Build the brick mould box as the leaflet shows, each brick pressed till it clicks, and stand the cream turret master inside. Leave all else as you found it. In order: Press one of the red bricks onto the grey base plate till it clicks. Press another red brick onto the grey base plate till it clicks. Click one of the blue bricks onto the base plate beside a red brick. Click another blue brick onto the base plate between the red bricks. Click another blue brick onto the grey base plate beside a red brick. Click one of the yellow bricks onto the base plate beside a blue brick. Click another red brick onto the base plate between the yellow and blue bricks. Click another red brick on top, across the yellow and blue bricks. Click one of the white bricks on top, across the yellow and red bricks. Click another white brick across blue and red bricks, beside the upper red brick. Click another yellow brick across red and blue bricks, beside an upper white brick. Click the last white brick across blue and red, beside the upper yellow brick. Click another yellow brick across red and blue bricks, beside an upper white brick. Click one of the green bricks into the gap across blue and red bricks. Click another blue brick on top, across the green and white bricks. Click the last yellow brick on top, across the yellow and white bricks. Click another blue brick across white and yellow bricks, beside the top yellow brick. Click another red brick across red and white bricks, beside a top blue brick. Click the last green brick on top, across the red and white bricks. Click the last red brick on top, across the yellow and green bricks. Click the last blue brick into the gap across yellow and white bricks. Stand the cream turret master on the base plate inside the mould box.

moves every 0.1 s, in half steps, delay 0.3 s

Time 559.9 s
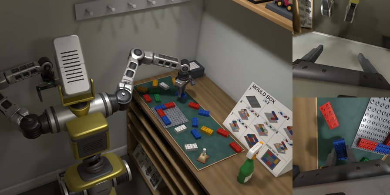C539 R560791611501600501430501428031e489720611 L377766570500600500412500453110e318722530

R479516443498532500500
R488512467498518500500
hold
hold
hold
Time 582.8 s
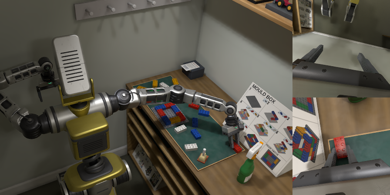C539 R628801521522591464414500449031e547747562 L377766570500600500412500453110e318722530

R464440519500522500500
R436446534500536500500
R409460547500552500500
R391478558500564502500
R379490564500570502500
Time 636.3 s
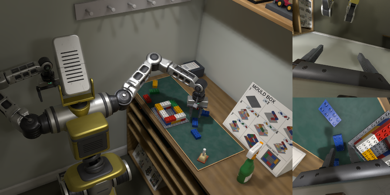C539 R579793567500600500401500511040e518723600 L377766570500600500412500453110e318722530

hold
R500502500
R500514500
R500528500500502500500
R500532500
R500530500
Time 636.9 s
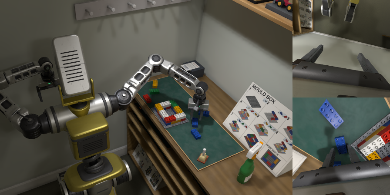C539 R580796566500600500401500511040e518724600 L377766570500600500412500453110e318722530

R500522500
R502512500
R500506500
R500502500
hold
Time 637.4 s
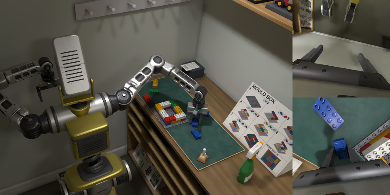C539 R580803566500600500401500512040e520725599 L377766570500600500412500453110e318722530

hold
R500500500500500500460
hold
hold
hold
R500494500
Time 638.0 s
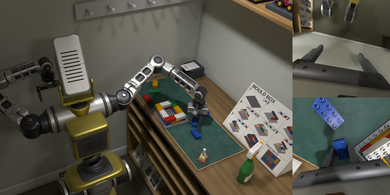C539 R580803566500600500401500512031e520725599 L377766570500600500412500453110e318722530

R500482500
R498462502
R495442503500502500500
R487428514500512500500
R469428531500526500500
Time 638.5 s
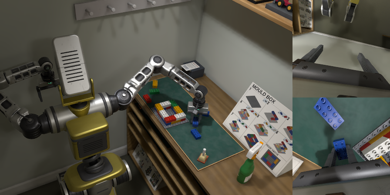C539 R580799566500600500401500512031e519724600 L378766570500600500412500453110e318722530

R447442551500542500500
R427464571500560500500
R414482585500572502500
R406494591500578502500
R409500588502576502500
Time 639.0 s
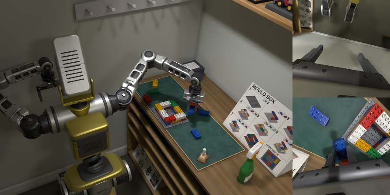C539 R569783577501600500409501542031e504720607 L377766570500600500412500453110e318722530

R419504580502568500500
R437508561502554500500
R459512541500536502500
R479512522500520502500
hold
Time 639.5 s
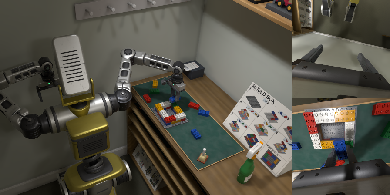C539 R547783598501600500451500587031e476724614 L377766570500600500412500453110e318722530

hold
R500500500
hold
R500506500
R500516500
R500524500500502500500
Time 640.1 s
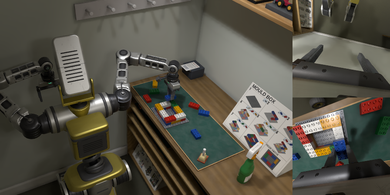C539 R544785601500600500459500591031e473726614 L377766570500600500412500453110e318722530

R500524498
R502520498
R500516500
R500516500
R500518500
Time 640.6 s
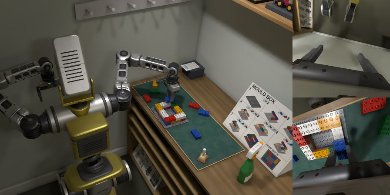C539 R544789601500600500460500591031e474728615 L377766570500600500412500453110e318722530

R498524498
R498530498500500502500
R498522500
R500510500
R500504500
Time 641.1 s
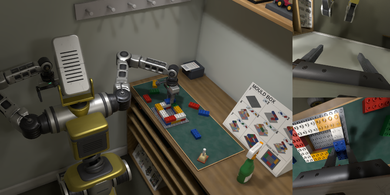C539 R544792601501600500459500591031e474729615 L377766569500600500412500453110e318722530

R500502500
hold
hold
R500502500500500500500
hold
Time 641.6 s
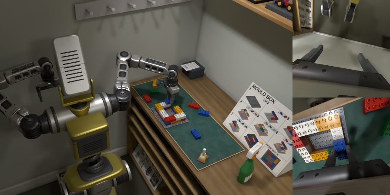C539 R544792601500600500459500591031e474729615 L377766570500600500412500453110e318722530

hold
R500502500500500500515
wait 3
R500490500
R500474500
R496458509500494500500
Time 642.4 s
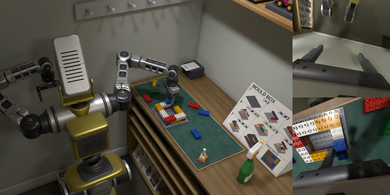C539 R544792601500600500459500591046e474729615 L377766570500600500412500453110e318722530

R491452525500486500500
R482462551500472500500
R470482580498456500500
R461496606498442500500e460494494
R455500622500434500500
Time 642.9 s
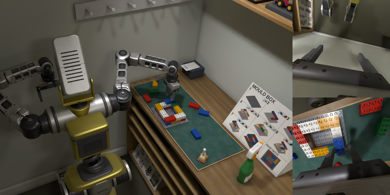C539 R543783605500600500453500588046e470725614 L377766570500600500412500453110e318722530

R452502629502430500500
R452508631500428500500
R455526624500432500500
R459550612502438500500
R468560589502452500500
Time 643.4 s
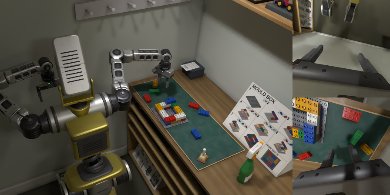C539 R532782635500600500413500549046e463725613 L377766570500600500412500453110e318722530

R478552559502468500500
R490532531502482500500
R498514512
hold
hold
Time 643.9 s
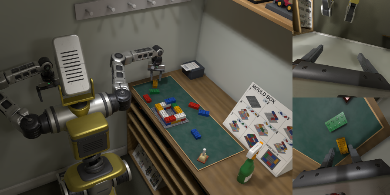C539 R523794658500600500400500505046e466733615 L377766570500600500412500453110e318722530

R502514498
R502528498
R502534498
R500530500
R500522500
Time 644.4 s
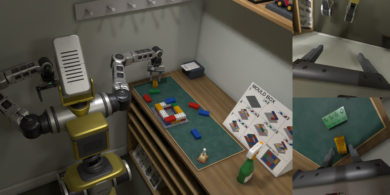C539 R523797659500600500400500504046e466735615 L377766570500600500412500453110e318722530

R500514500
R500506500
hold
hold
R500500500500500500460
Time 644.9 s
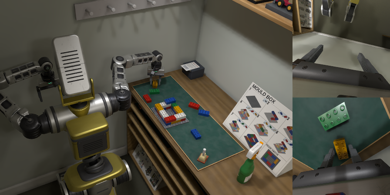C539 R523803659500600500400500504046e466738615 L377766570500600500412500453110e318722530

R500500500500500500460
R500500500500500500460
R500500500500500500490
R500496500500500500490
R500488500500500500490
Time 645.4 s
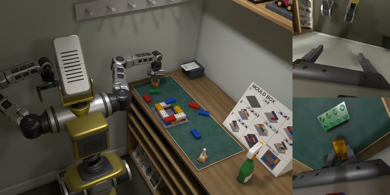C539 R523803659500600500400500504031e466738615 L377766570500600500412500453110e318722530

R500472500
R500456498
R501444484500508500500
R503434464500518500500
R507434432498534500500
R509440402498548502500
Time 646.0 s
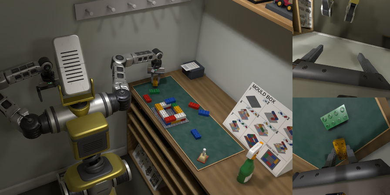C539 R523796658500600501400500505031e465733615 L377766570500600500412500453110e318722530

R512454378500560502500
R514470366500566500500
R515486362498568500500e480482490
R516498360498568500500
R514508366498566500500
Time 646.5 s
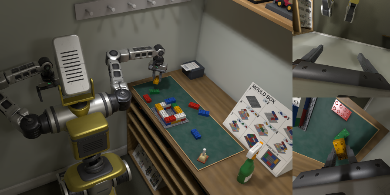C539 R525781635500600501410499544031e456724611 L377766570500600500412500453110e318722530

R514518380498560500500
R510522406498546500500
R509520436498532500500
R505514464498518500500
hold
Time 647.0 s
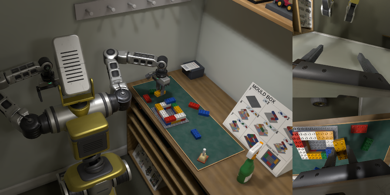C539 R529782601500600501449500586031e458723611 L377766570500600500412500453110e318722530

R501502496
hold
hold
R500506500
R498514502
R498518502
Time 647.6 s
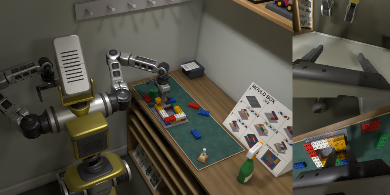C539 R530784594501600500459500591031e460724612 L377766570500600500412500453110e318722530

R500516500
R502516500
R502516500
R500514500
R500514500
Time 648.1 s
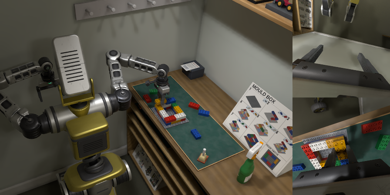C539 R530788594500600500459500591031e460726613 L377766570500600500412500453110e318722530

R500516500
R498520500500500502500
R498524498
R498524498
R498514500
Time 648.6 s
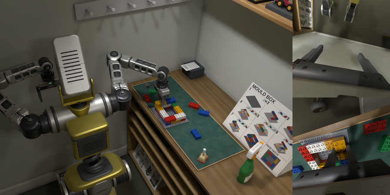C539 R530791595501600500459500591031e460728613 L377766569500600500412500453110e318722530

R500504500
R500500500500500500500
hold
hold
hold
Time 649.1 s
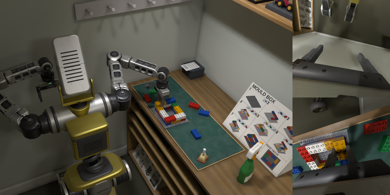C539 R530792595500600500459500591031e460728613 L377766570500600500412500453110e318722530

R500500500500500500515
hold
hold
hold
R500498500
R500484500
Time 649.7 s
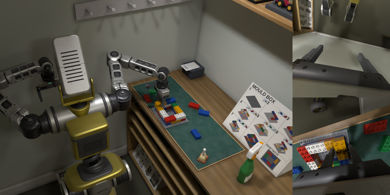C539 R530792595501600500459500591046e460728613 L377766570500600500412500453110e318722530

R500466498
R507452493500494502500
R518448481497484504500e527464495
R538466461497466505500
R557488438495448507500
R575500419492430509500
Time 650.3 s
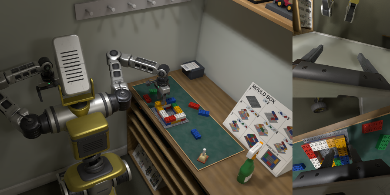C539 R531784593500600500456500590046e463723612 L377766570500600500412500453110e318722530

R586500407490420508500
R591500402488416508500
R593502402487414506500e606484470
R593508402485414503500
R591516402484414499500
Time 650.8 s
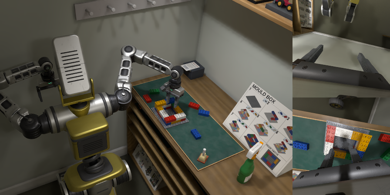C539 R549781574495600492414500552046e491716610 L377766570500600500412500453110e318722530

R583538410486422497500
R572558425488434498500
R553556447491452496500
R533540470495470495500
R515520487496486497500
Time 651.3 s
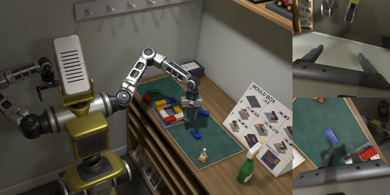C539 R572787549504598478402499480046e514717600 L377766570500600500412500453110e318722530

hold
hold
hold
hold
R500514500
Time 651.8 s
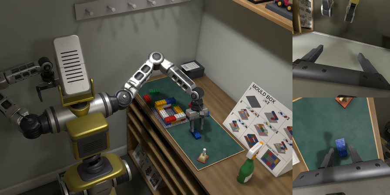C539 R578794543509597476408499461046e519718598 L377766570500600500412500453110e318722530

R500530500
R500534500
R502530500
R500522500
R500514500
